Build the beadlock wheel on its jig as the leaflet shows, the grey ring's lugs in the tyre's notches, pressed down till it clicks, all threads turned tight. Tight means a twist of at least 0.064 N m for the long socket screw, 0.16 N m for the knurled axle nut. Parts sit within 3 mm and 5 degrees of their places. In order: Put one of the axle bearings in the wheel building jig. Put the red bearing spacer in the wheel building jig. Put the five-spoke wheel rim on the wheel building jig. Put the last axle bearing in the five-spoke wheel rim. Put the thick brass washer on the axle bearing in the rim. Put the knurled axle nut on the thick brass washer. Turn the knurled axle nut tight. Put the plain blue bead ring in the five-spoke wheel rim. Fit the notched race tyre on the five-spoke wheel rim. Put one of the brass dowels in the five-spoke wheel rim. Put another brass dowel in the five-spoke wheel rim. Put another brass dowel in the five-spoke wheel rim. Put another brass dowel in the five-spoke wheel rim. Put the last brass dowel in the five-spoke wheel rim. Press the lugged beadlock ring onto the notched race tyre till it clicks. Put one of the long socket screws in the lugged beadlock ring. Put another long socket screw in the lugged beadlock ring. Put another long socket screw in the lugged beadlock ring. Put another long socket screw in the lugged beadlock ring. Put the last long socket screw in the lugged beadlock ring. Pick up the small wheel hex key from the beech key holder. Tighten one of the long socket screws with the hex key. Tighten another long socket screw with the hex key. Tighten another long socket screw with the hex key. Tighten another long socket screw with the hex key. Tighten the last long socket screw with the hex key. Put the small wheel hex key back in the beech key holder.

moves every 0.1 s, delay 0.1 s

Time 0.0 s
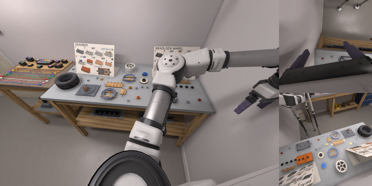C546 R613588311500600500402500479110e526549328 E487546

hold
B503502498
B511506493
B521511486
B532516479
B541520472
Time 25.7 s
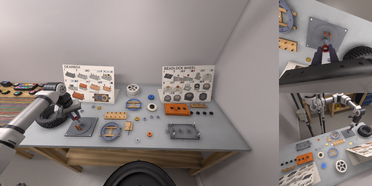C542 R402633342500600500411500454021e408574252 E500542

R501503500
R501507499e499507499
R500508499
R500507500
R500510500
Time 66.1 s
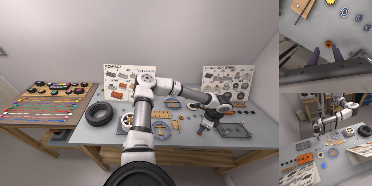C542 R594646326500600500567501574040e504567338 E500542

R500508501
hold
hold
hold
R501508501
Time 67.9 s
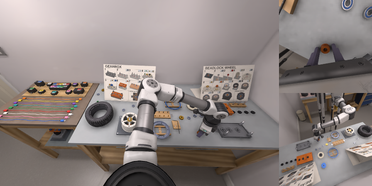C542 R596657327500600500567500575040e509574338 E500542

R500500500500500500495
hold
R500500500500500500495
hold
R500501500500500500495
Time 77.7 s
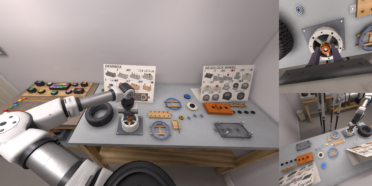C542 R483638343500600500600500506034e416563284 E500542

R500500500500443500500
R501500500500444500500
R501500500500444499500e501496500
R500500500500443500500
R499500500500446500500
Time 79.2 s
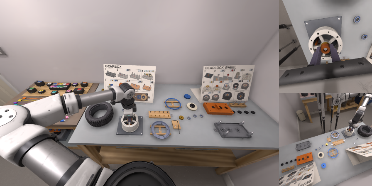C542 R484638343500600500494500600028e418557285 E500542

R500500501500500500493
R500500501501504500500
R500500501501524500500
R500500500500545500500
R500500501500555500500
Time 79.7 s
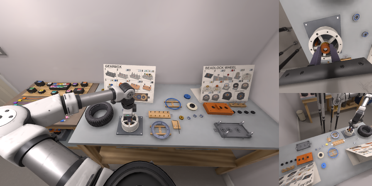C542 R484638343500600500508500600027e418558285 E500542

R500500501501557500500
R500500501501557500500e497511499
R500500501500557500500
R500500501500557500500
R500500501501558500500
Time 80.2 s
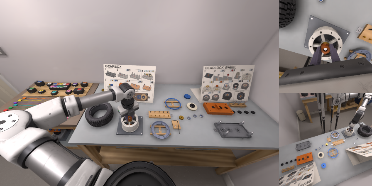C542 R484638343500600499590500543027e416563285 E500542

R500500501501558500500
R500500501501557500500
R500500501501557500500e498509499
R500500501501557500500
R500500501500557500500
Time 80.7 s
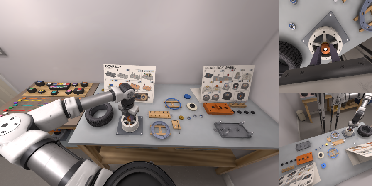C542 R484638343500600500582500442027e416566284 E500542

R500500501500558500500
R500500501501558500500
R500500501501557500500
R500500501500557500500
R500500500501557500500e500508500
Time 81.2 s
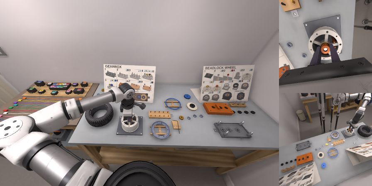C542 R484638343500600500489500401027e415569284 E500542

R500500500501557500500
R500500500500557500500
R500500500500558500500
R500500500500558500500
R500500500500557500500
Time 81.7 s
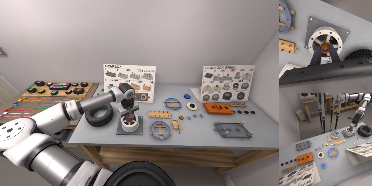C542 R484638343500600500408500461027e415571284 E500542

R500500500500557500500
R500500500500557500500
R500500500500553500500
R500500500501534500500
R500500500501513500500
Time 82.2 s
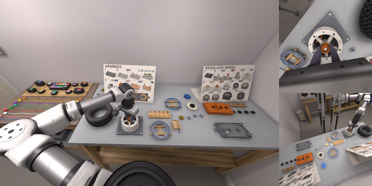C542 R484638343500600500419501559027e415573284 E500542

hold
hold
R500500500500500500510
R500500500500500500508
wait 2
R500500500500496500500e500502500
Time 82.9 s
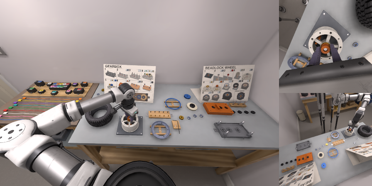C542 R484638343501600500427500568035e415573284 E500542

R500500500500476500500e499502499
R500500500500455500500
R500500500500445500500
R500500500500444500500
R500500500500443500500
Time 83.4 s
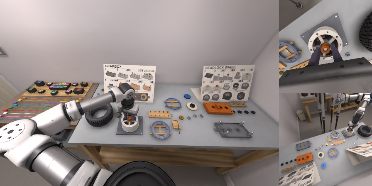C542 R484638343500600500402500520035e415572284 E500542

R500500500500443499500
R500500500500443499500e500499500
R500500500500443500500
R500500500500443500500
R500500500500443500500
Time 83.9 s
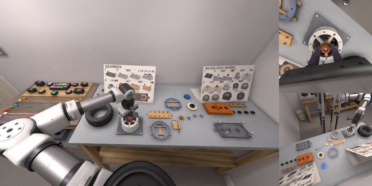C542 R484638343500600500434500425035e415571284 E500542

R500500500500443499500
R500500500500443499500
R500500500500443500500
R500500500500443500500
R500500500500443500500
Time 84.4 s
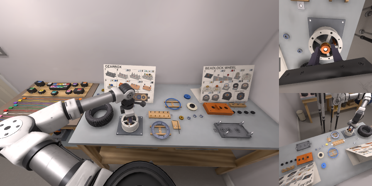C542 R484638343500600500534500406035e416568285 E500542

R500500500500443499500e500499499
R500500500500443499500
R500500500500443500500
R500500500500443500500
R500500500500443500500
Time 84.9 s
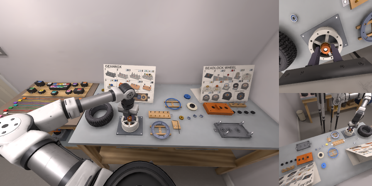C542 R484638343500600500599499483035e416565284 E500542

R500500500500443500500
R500500500500443500500
R500500500500443500500
R500500500500443500500
R500500500500443500500e501495500
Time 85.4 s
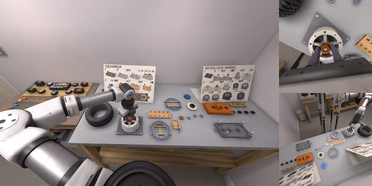C542 R484638343500600500563500578035e417561285 E500542

R500500500500447500500
R500500500500467500500
R500500500500488500500
hold
hold
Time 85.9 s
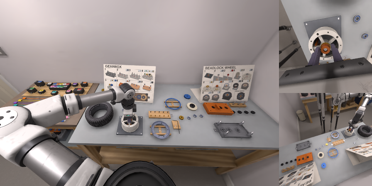C542 R484638343500600500496500600035e417559285 E500542

R500500500500500500493
hold
R500500500500500500493
hold
R500500500500501500493
hold
R500500501500500500493
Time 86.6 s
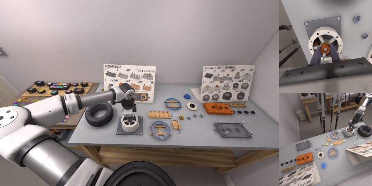C542 R484638343500600500496500600028e417559285 E500542

hold
hold
hold
R500500501501504500500
R500500501501523500500
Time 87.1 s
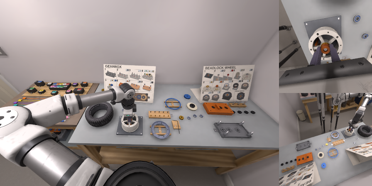C542 R484638343500600500497500600027e418559285 E500542

R500500501500544500500
R500500501500555500500
R500500501500557500500
R500500501500557500500e497510499
R500500501500558500500
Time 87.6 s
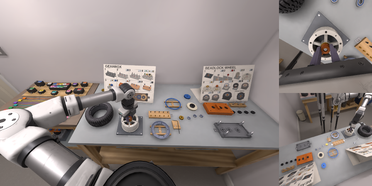C542 R484638343500600500573500568027e417561285 E500542

R500500501500558500500
R500500501500557500500
R500500501501557500500
R500500501501557500500
R500500501500558500500e498507499
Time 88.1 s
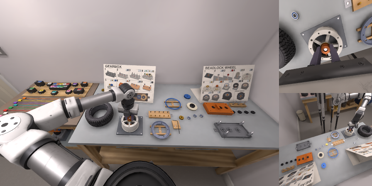C542 R484638343500600500595500469027e416565285 E500542

R500500501500558500500
R500500501500557500500
R500500501500557500500
R500500501501557500500
R500500501501557500500
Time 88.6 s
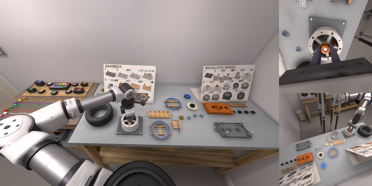C542 R484638343500600500519499402027e416568285 E500542

R500500501500557500500e499506500
R500500501500558500500
R500500501501558500500
R500500501501557500500
R500500501501557500500
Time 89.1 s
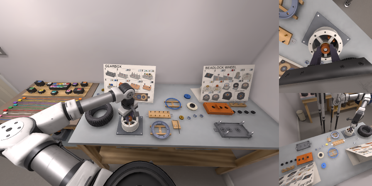C542 R484638343501600500424500435027e415570284 E500542

R500500501501557500500
R500500501501557500500
R500500501501557500500e499505499
R500500501501557500500
R500500501501554500500
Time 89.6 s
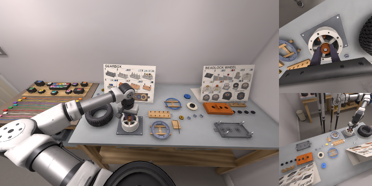C542 R484638343500600500406501534027e415572284 E500542

R500500501501534500500
R500500501500512500500
R500499501500502500500
hold
hold
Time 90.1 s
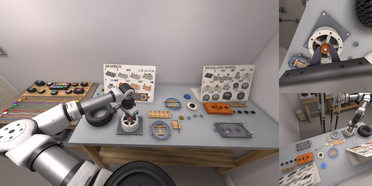C542 R484638343500600499428501569027e415573285 E500542

R500499501501500500510
R500499501501500500508
hold
hold
hold
R500500500500499500500
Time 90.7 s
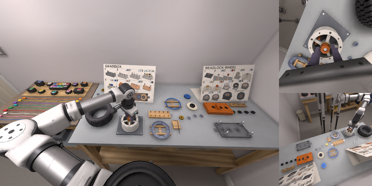C542 R484638343500600500428500569035e415573284 E500542

R500500500500496500500
R500500500500478500500
R500500499500458500500e500501500
R500501499500449500500
R500501500500447500500
